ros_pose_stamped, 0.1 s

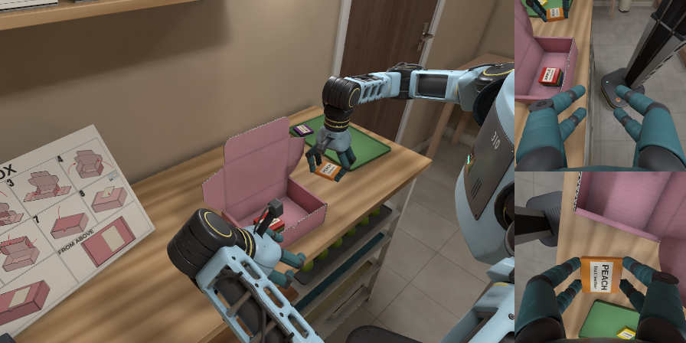R 398 -147 112, 0 -1 -100, 98 -19 0, 53, tips 19 -32 131, 19 37 131, -19 35 131, -19 -34 131. L 409 215 166, -33 -63 -70, -89 46 0, 40, tips 19 28 131, 19 -28 131, -19 -28 131, -19 28 131. Base. Camera 309 592 659, 30 -73 -61, -93 -38 1
right_pose: {position: {x: 0.3981, y: -0.1467, z: 0.1124}, orientation: {x: 0.770, y: 0.638, z: -0.003, w: 0.001}}
right_gripper: {position: 0.0527}
right_thumb: {thumb_x: 0.0185, thumb_y: -0.0324, thumb_z: 0.1307}
right_index: {index_x: 0.0186, index_y: 0.0365, index_z: 0.1308}
right_middle: {middle_x: -0.0186, middle_y: 0.0351, middle_z: 0.1310}
right_ring: {ring_x: -0.0186, ring_y: -0.0339, ring_z: 0.1311}
left_pose: {position: {x: 0.4087, y: 0.2145, z: 0.1657}, orientation: {x: 0.478, y: -0.789, z: 0.201, w: 0.329}}
left_gripper: {position: 0.0395}
left_thumb: {thumb_x: 0.0187, thumb_y: 0.0278, thumb_z: 0.1311}
left_index: {index_x: 0.0186, index_y: -0.0279, index_z: 0.1310}
left_middle: {middle_x: -0.0186, middle_y: -0.0281, middle_z: 0.1311}
left_ring: {ring_x: -0.0186, ring_y: 0.0280, ring_z: 0.1311}
base: {forward: 0.0000, left: 0.0000, turn_left: 0.000}

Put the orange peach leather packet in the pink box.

right_pose: {position: {x: 0.4382, y: -0.0769, z: 0.1127}, orientation: {x: 0.825, y: 0.565, z: 0.000, w: 0.002}}
right_gripper: {position: 0.0378}
right_thumb: {thumb_x: 0.0185, thumb_y: -0.0217, thumb_z: 0.1289}
right_index: {index_x: 0.0186, index_y: 0.0194, index_z: 0.1285}
right_middle: {middle_x: -0.0186, middle_y: 0.0178, middle_z: 0.1285}
right_ring: {ring_x: -0.0186, ring_y: -0.0168, ring_z: 0.1282}
left_pose: {position: {x: 0.4089, y: 0.2147, z: 0.1656}, orientation: {x: 0.478, y: -0.789, z: 0.201, w: 0.330}}
left_gripper: {position: 0.0399}
left_index: {index_x: 0.0186, index_y: -0.0284, index_z: 0.1314}
left_middle: {middle_x: -0.0186, middle_y: -0.0284, middle_z: 0.1312}
left_ring: {ring_x: -0.0186, ring_y: 0.0284, ring_z: 0.1310}
base: {forward: 0.0001, left: 0.0002, turn_left: 0.000}
